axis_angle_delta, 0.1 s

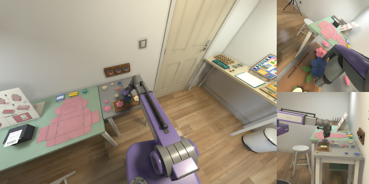R 573 190 72, 0 0 -100, -22 97 0, 37, tips 15 4 122, 15 77 123, 7 36 84, -8 31 76, -18 32 69. Base. Camera 32 160 816, 63 -10 -77, -15 -99 0

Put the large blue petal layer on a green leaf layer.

position: -0.3 -0.7 -0.9; rotation: -0.34 0.17 -0.93 0.4; gripper: 3.6; thumb: 0.0 0.1 0.0; index: 0.0 -0.2 0.0; middle: 0.0 0.0 0.1; ring: 0.0 0.1 -0.1; little: 0.1 0.0 0.0
base: 0.0 0.0 0.0
